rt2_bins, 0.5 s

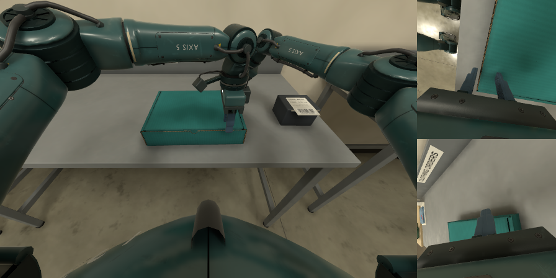R 719 -78 109, 48 49 -72, 7 -85 -53, 0. L 458 -61 82, 0 0 -100, 100 2 0, 40. Base. Head 0 45. Camera 110 0 362, 71 0 -71, 0 -100 0

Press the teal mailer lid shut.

0 123 117 142 128 118 128 255 128 128 122 128 137 128 162 128 128 128 128 128
